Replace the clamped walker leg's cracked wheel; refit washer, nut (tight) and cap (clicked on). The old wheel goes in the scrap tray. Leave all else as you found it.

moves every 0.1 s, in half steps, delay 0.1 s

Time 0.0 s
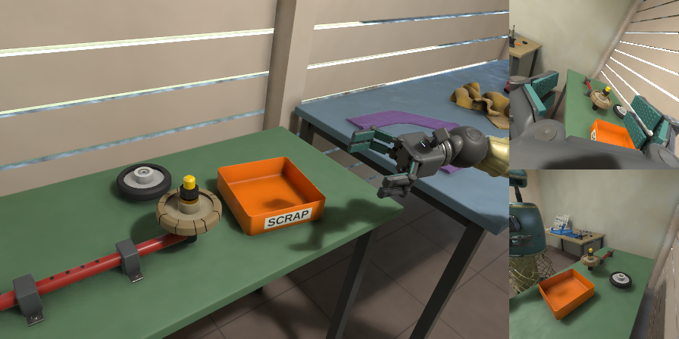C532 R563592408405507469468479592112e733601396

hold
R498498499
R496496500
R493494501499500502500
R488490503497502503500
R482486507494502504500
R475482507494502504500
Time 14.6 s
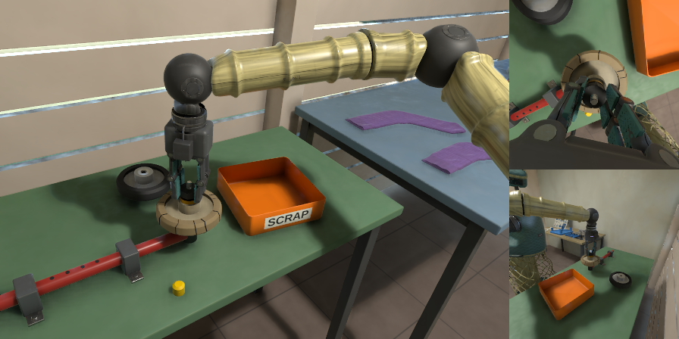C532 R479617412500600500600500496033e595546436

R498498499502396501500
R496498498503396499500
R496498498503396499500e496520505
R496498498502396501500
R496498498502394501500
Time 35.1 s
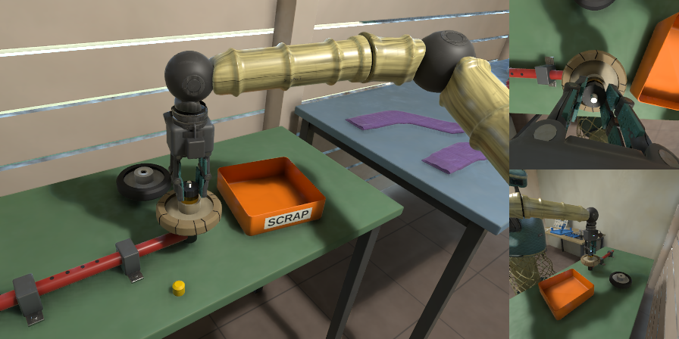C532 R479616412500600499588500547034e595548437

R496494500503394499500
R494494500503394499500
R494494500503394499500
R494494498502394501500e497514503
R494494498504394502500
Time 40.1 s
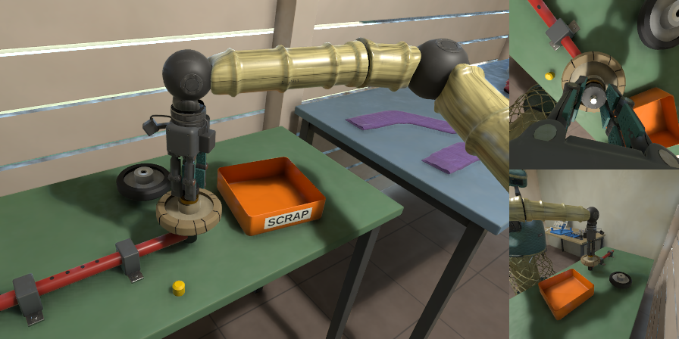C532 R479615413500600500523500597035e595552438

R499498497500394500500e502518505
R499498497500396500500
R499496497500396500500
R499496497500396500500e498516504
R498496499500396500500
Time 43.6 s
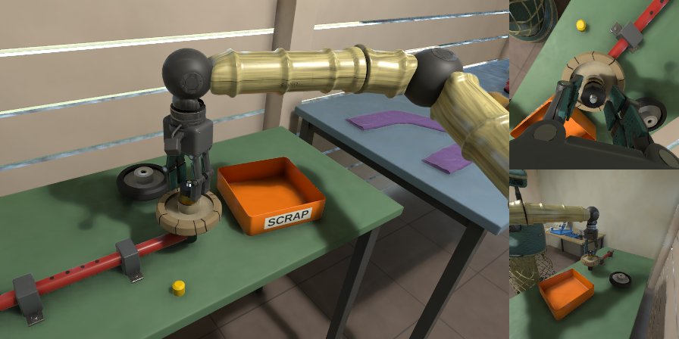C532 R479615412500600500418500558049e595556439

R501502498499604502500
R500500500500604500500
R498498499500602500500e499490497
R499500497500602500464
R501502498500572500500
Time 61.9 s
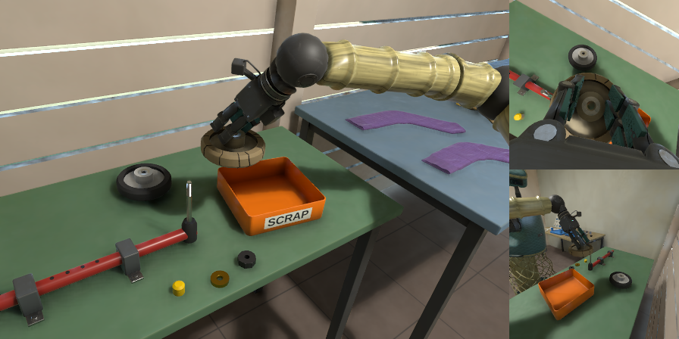C532 R500592436452578541565500576045e639563445

R574536571500518500500
R570546566500518500500
R560562558500516500500
R548570546500514500500
R531566528501510498500
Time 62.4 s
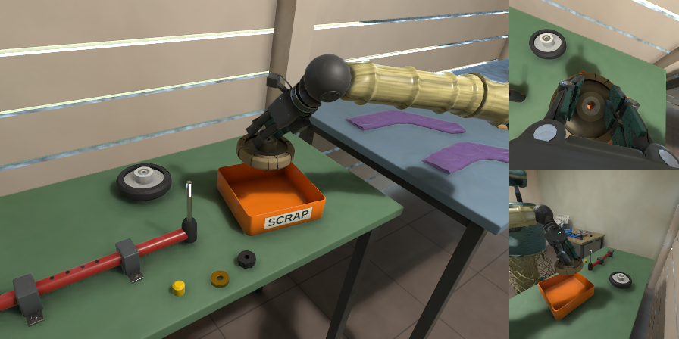C532 R518605454459578547576501565045e658571443

R516556513501506498500
R506538502500504500500
R503520499
R503506499
R500500500
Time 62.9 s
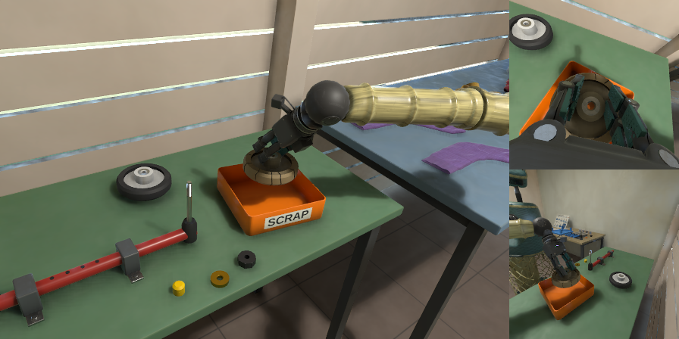C532 R522616457462578549579500561045e662575443

hold
R499498497
hold
hold
R499496497
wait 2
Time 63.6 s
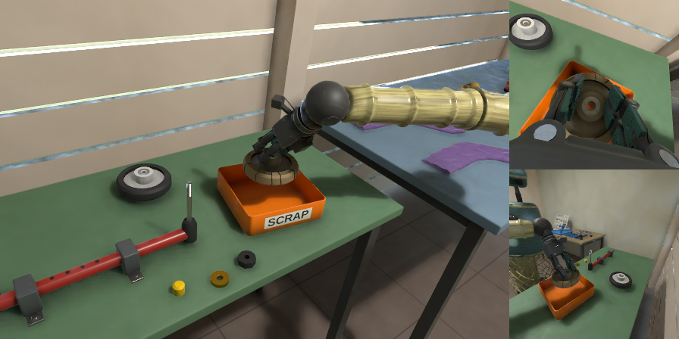C532 R522616457461578549579500561045e662575443

hold
R499508497
R499522497
R501540498
R501554498
R501558498e497518501
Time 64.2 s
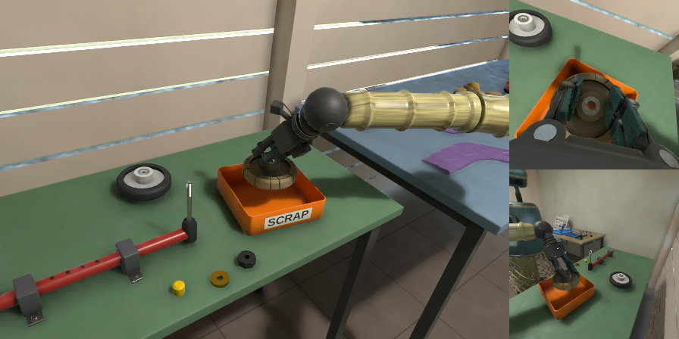C532 R522621457462578549579500561045e662576443

R501556498e497520501
R501544498
R501532498
R499522497
R499516497
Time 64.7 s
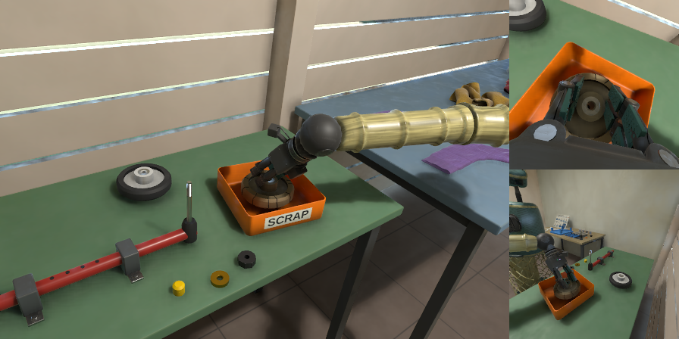C532 R522635457461578549579500561045e662580443

hold
R501502498
hold
hold
R500504500500500500514
hold
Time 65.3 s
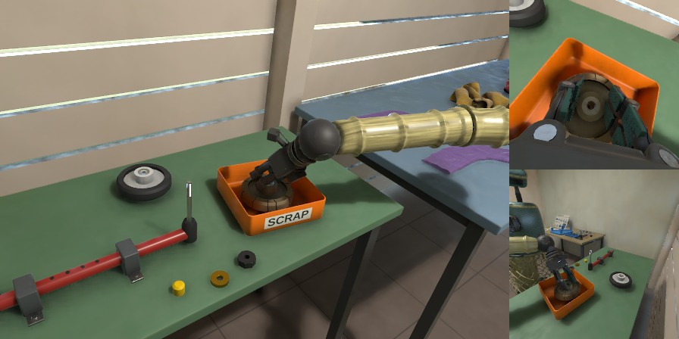C532 R522637456461578549579500561046e662580443

hold
hold
R499488497
R499474497
R496460498
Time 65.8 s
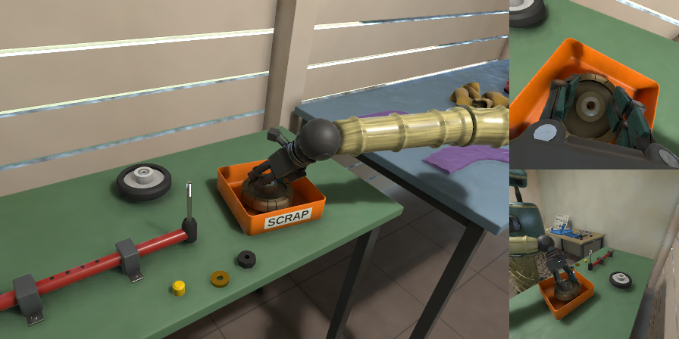C532 R522636457461578549579500561060e662580443

R490452498
R468460499500498500500
R435476499500496500500
R407488500500492500503
R393494500502490501500e403492513
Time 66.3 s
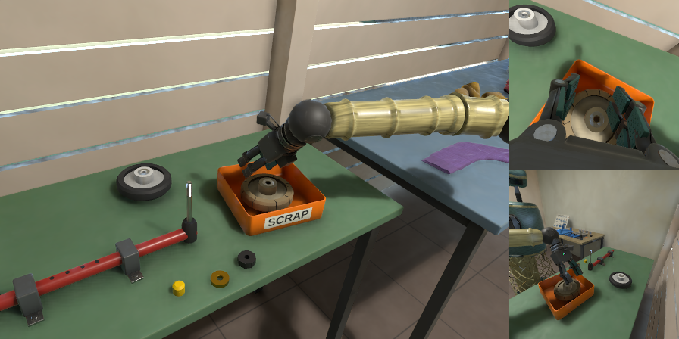C532 R512627457460578548578501563060e655576444

R390496499502490501505e402498511
R390496499502488501500
R388498498502488501500
R388498498501488503500
R386498497501486503503
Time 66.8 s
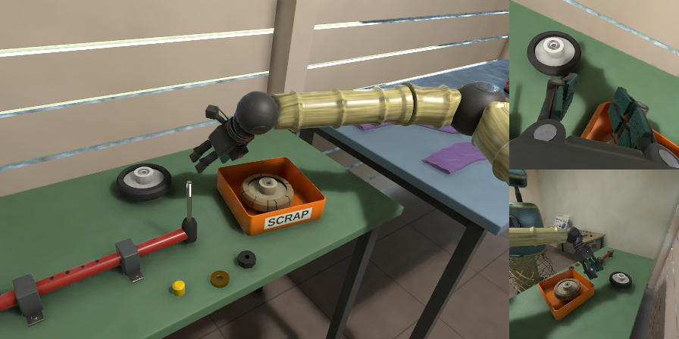C532 R482626457456578545571500571065e628574447

R387500500503486503500
R387502500503488503500e401506487
R387504500502488501500e403510483
R400504499502490501503
R420502499501494503500
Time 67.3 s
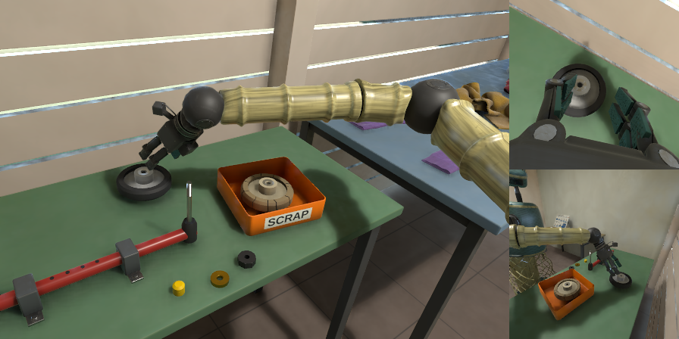C532 R452627458450577540562500578070e601574443

R444504498501496503500
R468506499
R485506500
R496502500
hold
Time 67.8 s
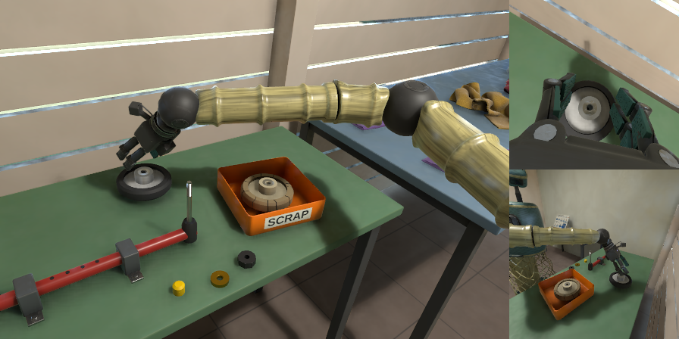C532 R441628458449576539560500580071e589574440

hold
R502510501500498500489
R503522503
R503532503
R502536501
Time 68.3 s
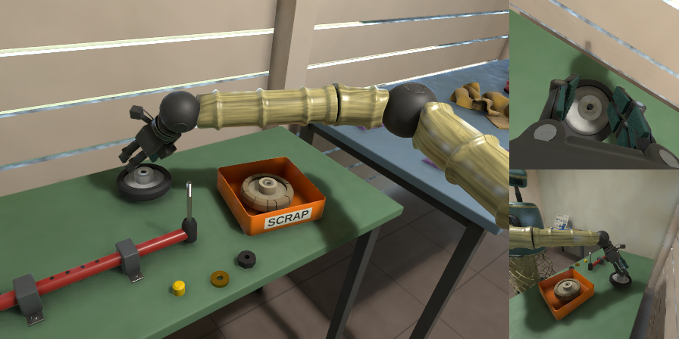C532 R441631459448576538559500580060e589575440

R501532498
R501522498
hold
R501502498
R499498497500502500460
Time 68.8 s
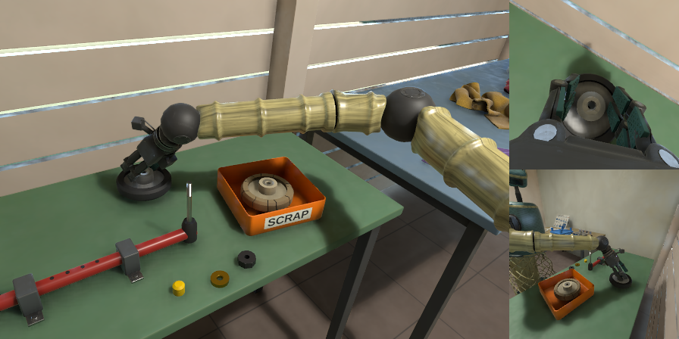C532 R441637459448576538559500580060e589578440

R499498497500500500460
R500498500500500500460
R500500500500500500490
R500500500500500500490
R501500498500500500490
hold
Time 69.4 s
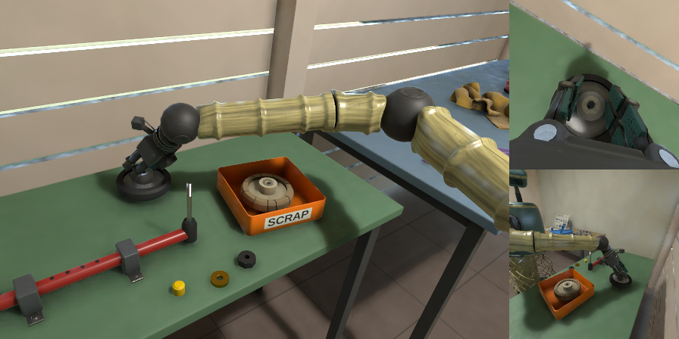C532 R441637459448576538560500580046e589578440

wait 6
R500502500
hold
hold
R498486499
R501466498
R510434487e512480503
R523412471500498500500
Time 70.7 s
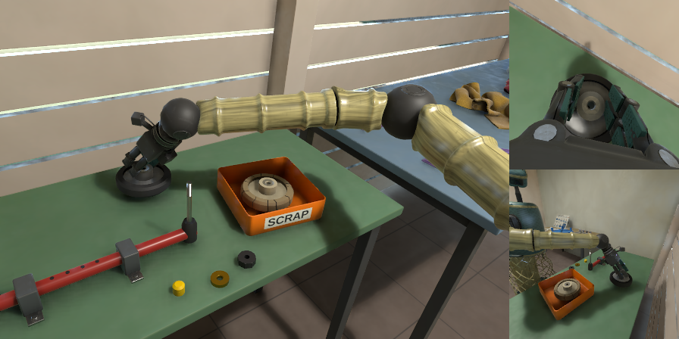C532 R442633458448576539560500580046e590577440

R536408456
R544412443500496500500
R549422436500496500500
R554428429500496500500
R559434427500496500500
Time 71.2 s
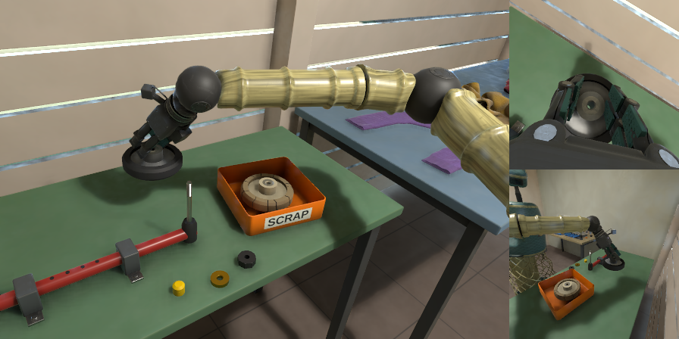C532 R452611445447576537558500582046e599567442

R561436424501496498500e542478505
R561440424499496497500e540480504
R561448422498496499500
R561452422500496500500
R558462425
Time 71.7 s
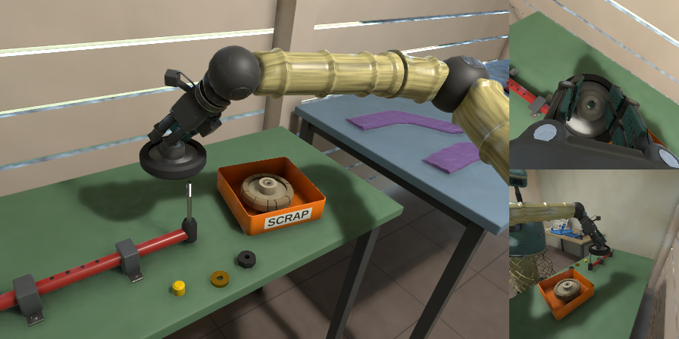C532 R469595425445576535555500584046e611560443

R544480443
R527502462498498499500
R512516481
R505522493
R501520498
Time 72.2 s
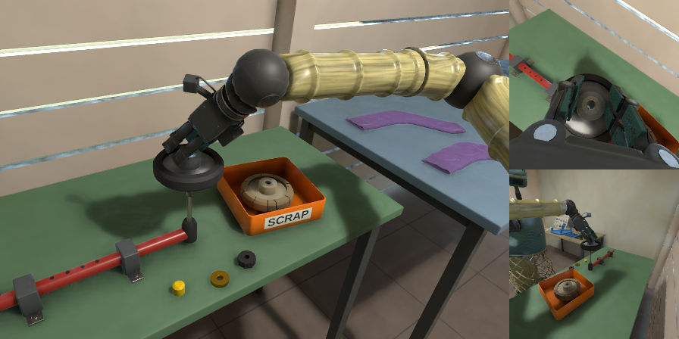C532 R477594414445576534553500585046e617558443

R499516497
R501508498
hold
hold
hold
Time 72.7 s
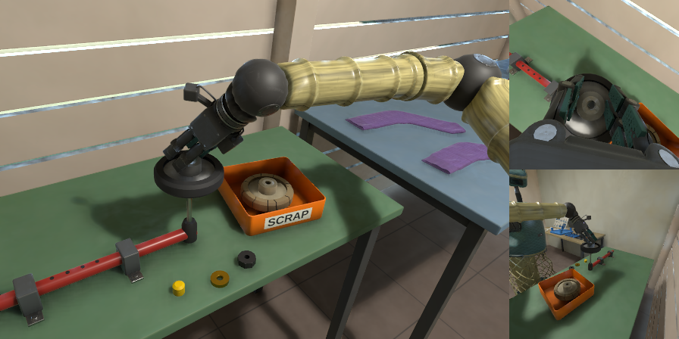C532 R477597414445576534553500585046e617559444

R498510499
R498526499e497518503
R501542498
R500554500
R501558498
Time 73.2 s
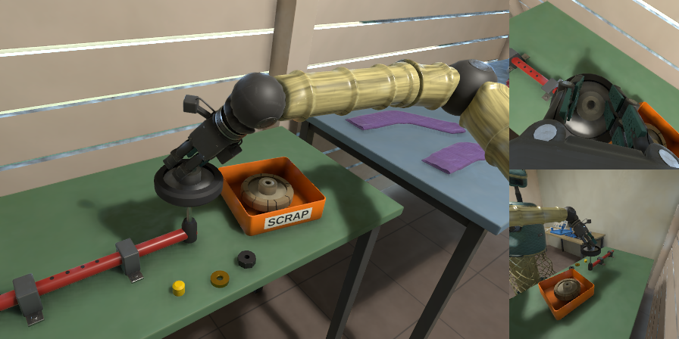C532 R477604414445576534554500584046e617562444

R501560498
R501556498
R501554498
R501540498
R501526498e497518501
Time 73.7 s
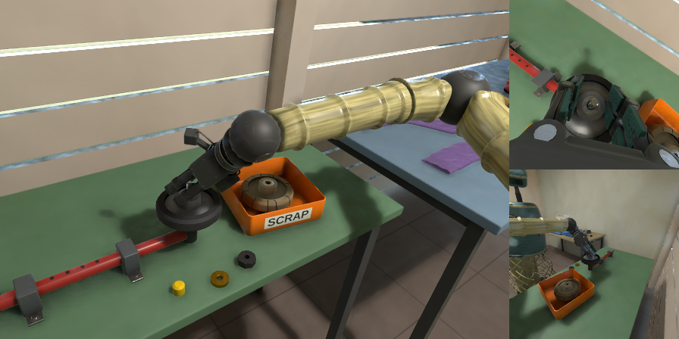C532 R477620414445576534554500584046e616568445

R501510498
hold
R498506499
hold
R498506499501500498513
hold
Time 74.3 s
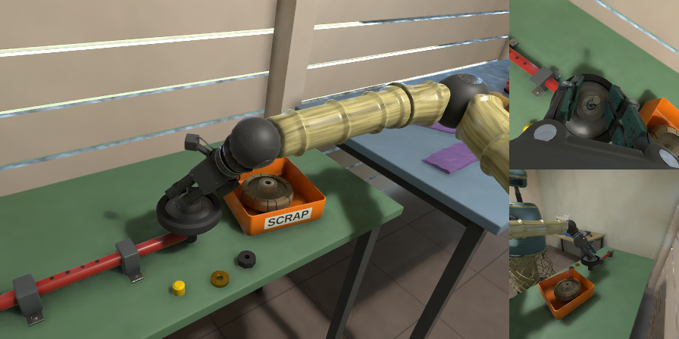C532 R478621414445576535553500585046e616570445

hold
hold
R501496498
R500484500
R500466500
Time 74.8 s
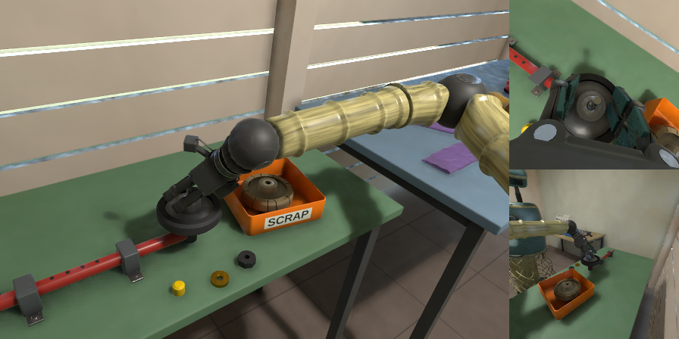C532 R477622414445576535553500585059e616570445

R501442498
R502422494
R507404490498498499500
R512398481498498499497e507464494
R521406470499498497500
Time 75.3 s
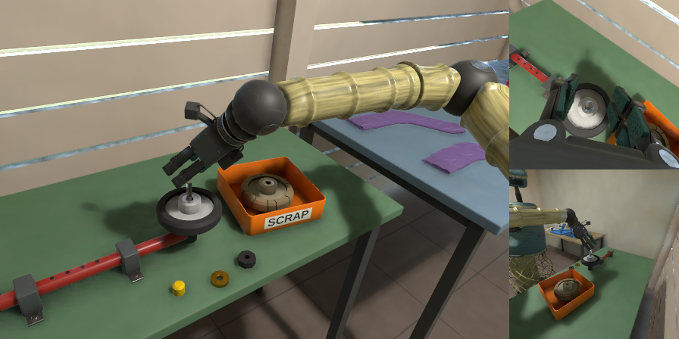C532 R478602412445576534553500585059e617562444

R531426459
R537462448501498498500
R542498442500498500500
R542538442498498499500
R540570447499496497500
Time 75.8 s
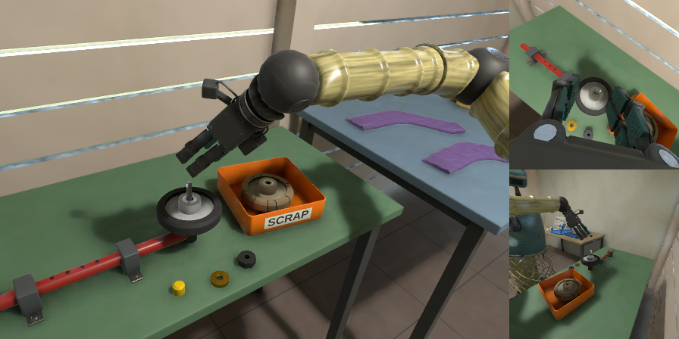C532 R488591400445577533551500586056e620555443

R532592455499496497500e501536507
R526600463499496497497e497544507
R520606474e495544507
R515608480498498499500e497546507
R511608485496496498500e494550504
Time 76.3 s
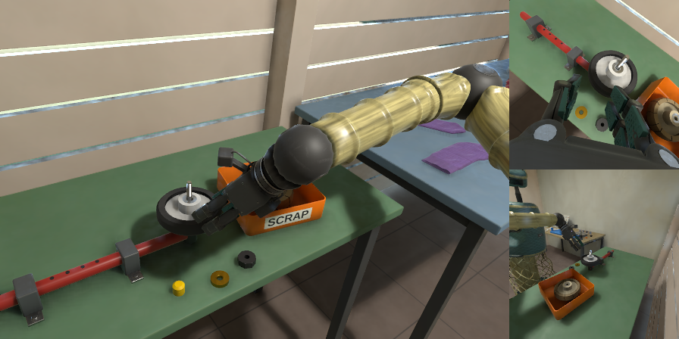C532 R495617390445578531549500587053e621564445

R507604488e495550507
R503586493
R502564496501498498500
R502540496
R501522498
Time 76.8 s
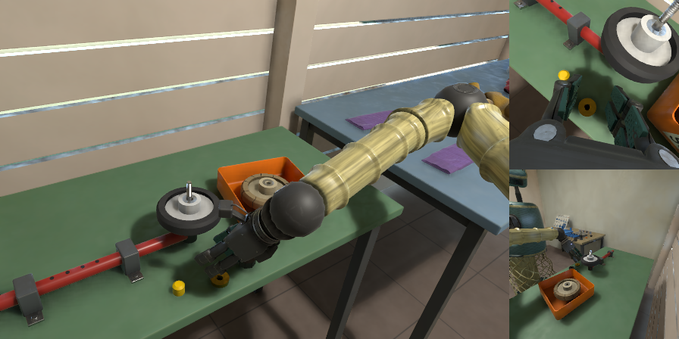C532 R497640388446579529547500588053e619575446

hold
R500502500
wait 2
R499508497
R499516497
R498524499
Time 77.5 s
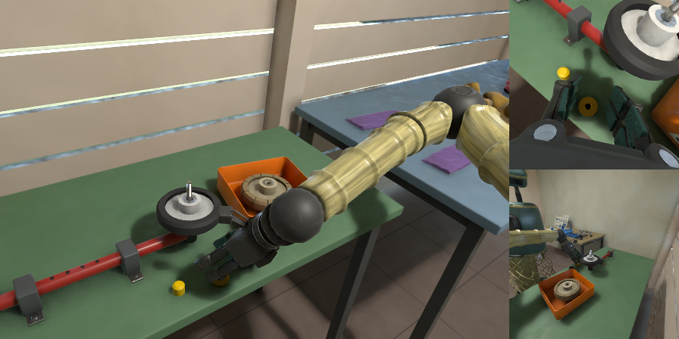C532 R497642387446579529547500588053e618577446

R498528499
R500524500
R500516500
R501508498
hold
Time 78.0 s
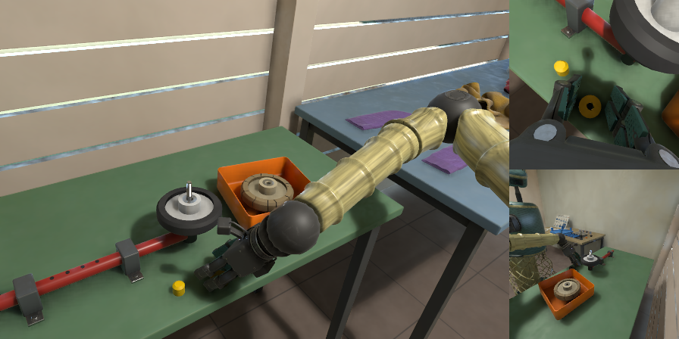C532 R497648388446579529547500588053e617580446

hold
R498500499500500500460
R498500499500500500460
R500498500500500500460
R500500500500500500460
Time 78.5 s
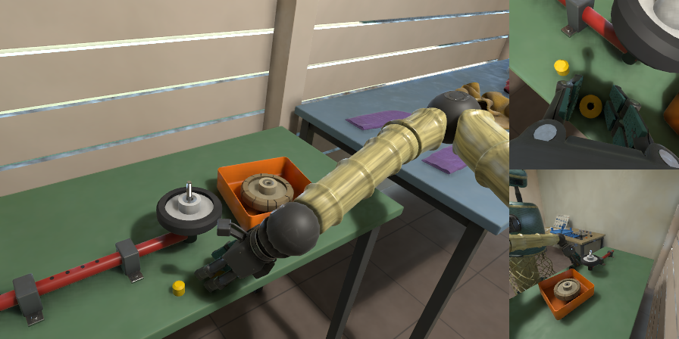C532 R497648387446579529547500588040e617580446

hold
hold
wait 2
R500486500
R500464500
R498432499500502500500e508474501
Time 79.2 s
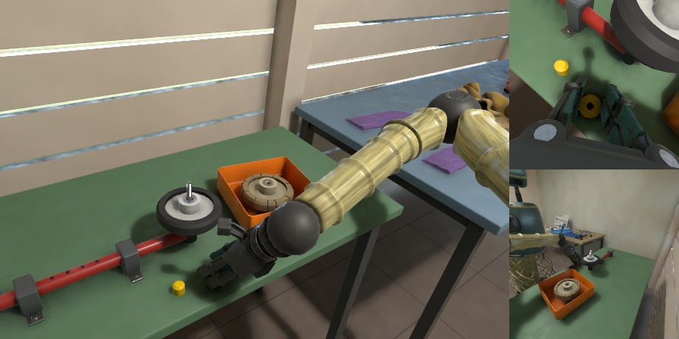C532 R497648388446579529547500588035e617579446

R498408499e509464499
R497394503500502500500e507452494
R495390507500504500500e507448494
R491388511e507450494
R487388516500504500500e503450493
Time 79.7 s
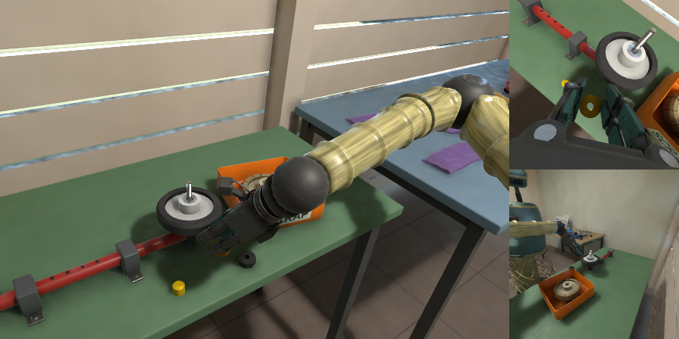C532 R496624388446579530549500587035e620569446

R482396523e501456492
R473402532502504501500e497460492
R465424546502504501500
R457450556500504500500
R451490564
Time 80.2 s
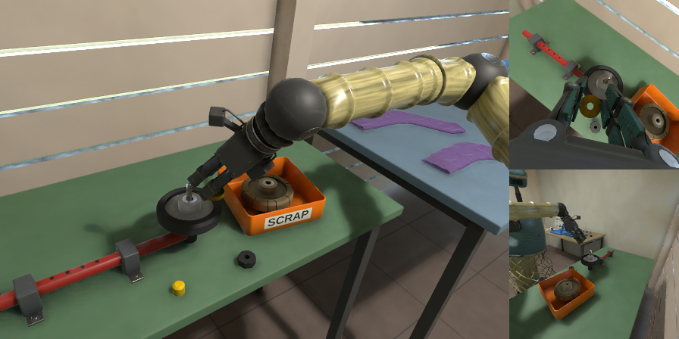C532 R490597396447579531551500586035e620558444

R447522569502502501500
R455540559502502501500
R468542541e490524504
R482532523e494522504
R493522510502502501500e497516503
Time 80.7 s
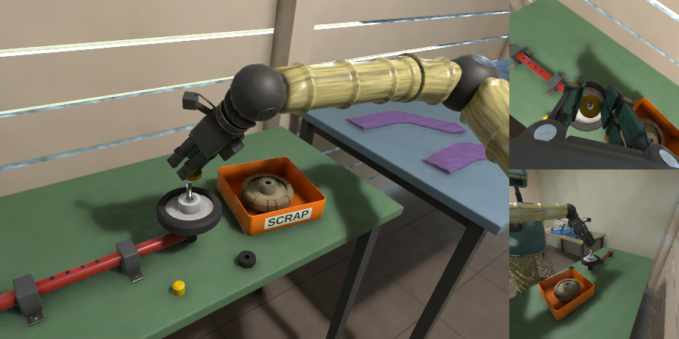C532 R478602412448579532553500585035e616560444

R498510504e499508502
Re502500501
hold
hold
R499504497
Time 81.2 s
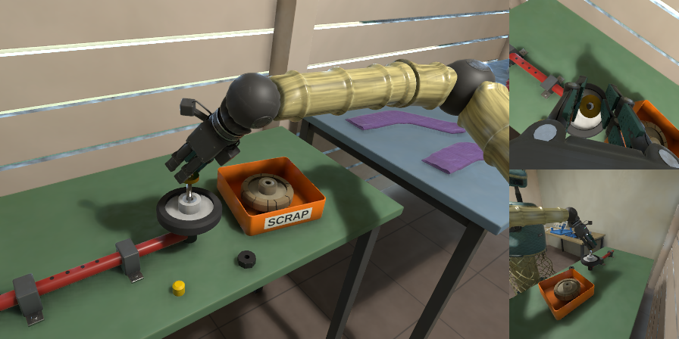C532 R477605414448579533554500584035e615562444

R499506497
R501512498
R501516498
R501522498
R498526499
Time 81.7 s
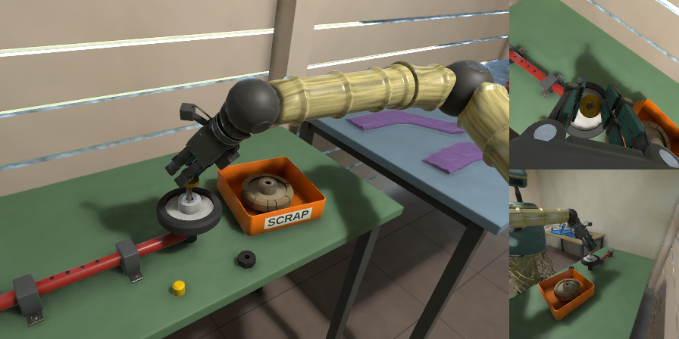C532 R477607414448579533554500584035e615563444

R498532499
R501538498
R501536498
R500526500
R501512498
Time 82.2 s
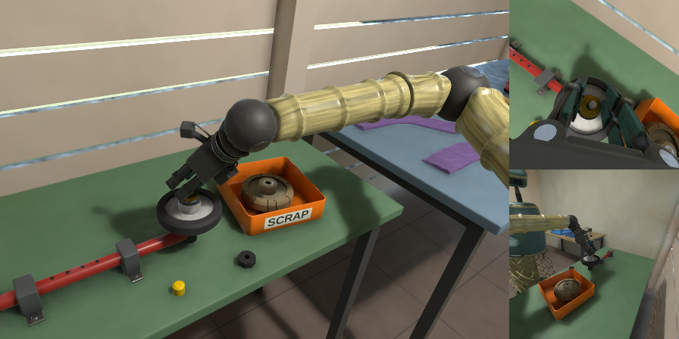C532 R477616414448579533554500584035e615566445

R501504498
hold
hold
R498504499500500500518
hold
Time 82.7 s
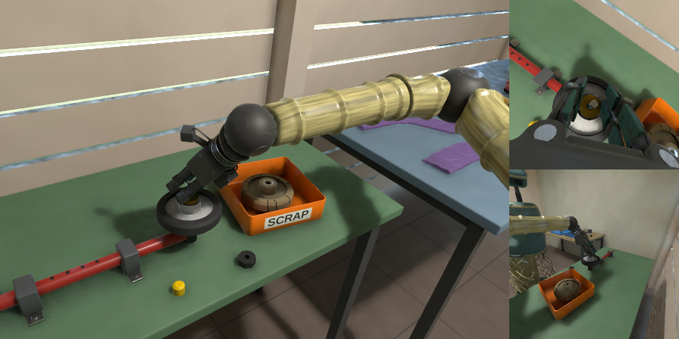C532 R477617414448579533554500584035e615566445

hold
hold
R501490498
R501476498
R509466495502494496500e509490499
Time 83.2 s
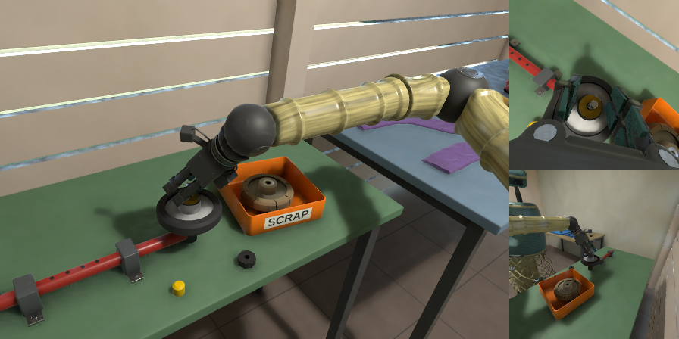C532 R477617414448579533554500584053e615566445

R524464489505484487500e515486500
R547472481513468475500
R568482472517448464500
R579496468521434457500
R579510468519428454500e535484500
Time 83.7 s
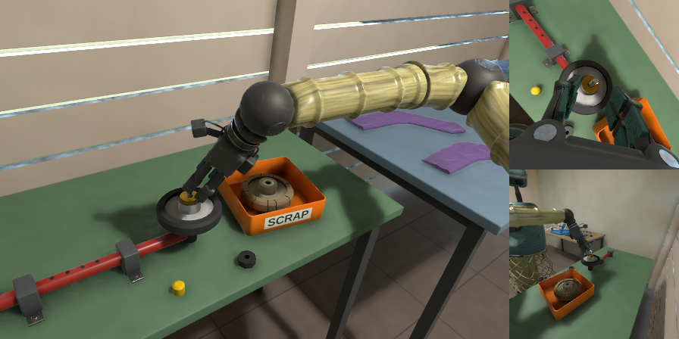C532 R489610409456586527524482595053e620561444

R573524472516422452500e522500500
R566540473511420453500
R555552478507418457500
R545562480504416460500
R535572484500416463500
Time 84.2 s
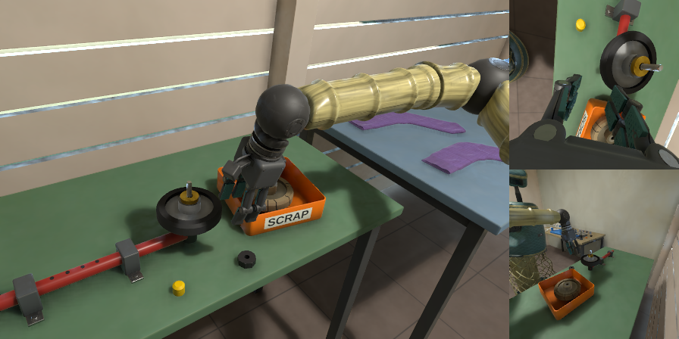C532 R506619402478597513446477581053e627560445

R527582488497418466500e481530505
R519578491494428474500
R511568494493444480500
R505548498495462487500
R501530498497478492500
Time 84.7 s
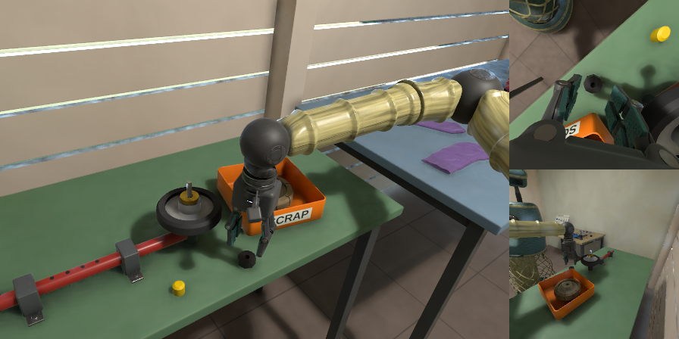C532 R512639400498600501405498531053e622567446

R501514498499490497500
hold
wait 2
R498500499
R498502499
R498510499
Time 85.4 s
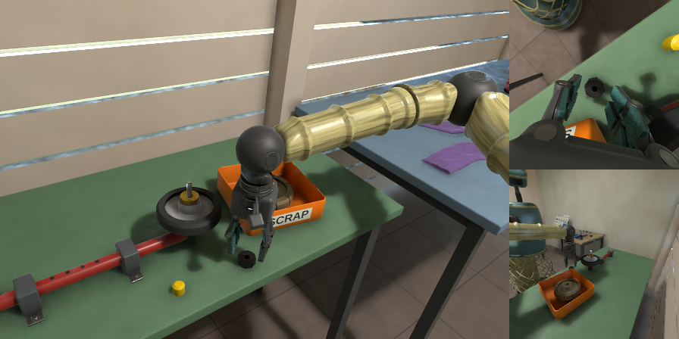C532 R512642399500600500403500524053e621568446

R500518500
R500528500
R501534498
R499528497
R498518499
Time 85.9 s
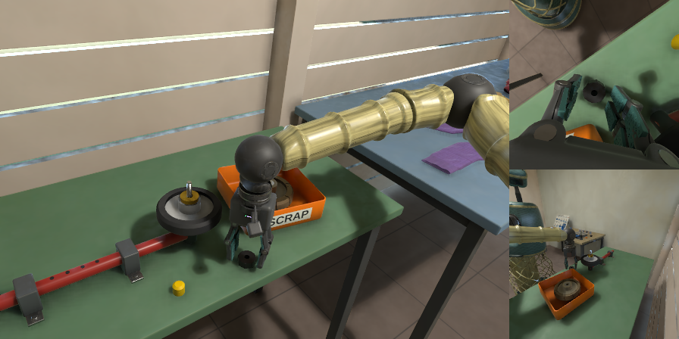C532 R512647400500600500403500524053e620570446

R500508500
R501502498
hold
R498498499500500500460
R500498500500500500460
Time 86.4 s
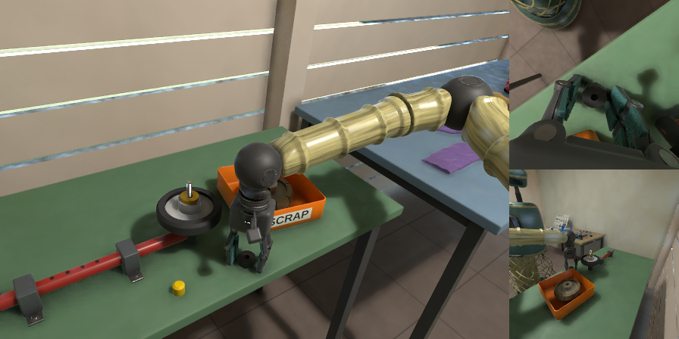C532 R512650399500600500403500524053e620571446

R501500498500500500460
R501500498500500500460
hold
hold
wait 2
R500488500e500504500
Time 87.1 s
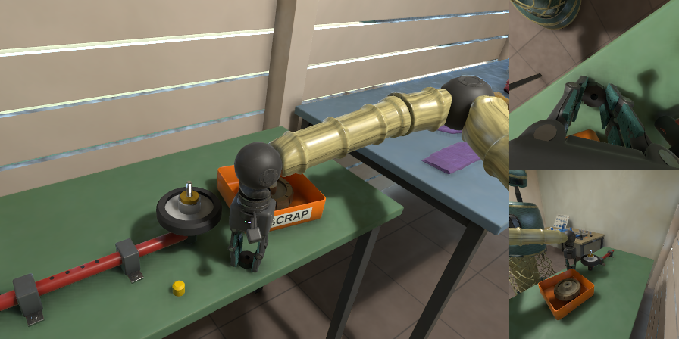C532 R512650399500600500403500524033e620571446

R498472499500494500500
R498446499500476500500
R496426500501456498500
R488414503501436498500
R480410507500422500500e490472493
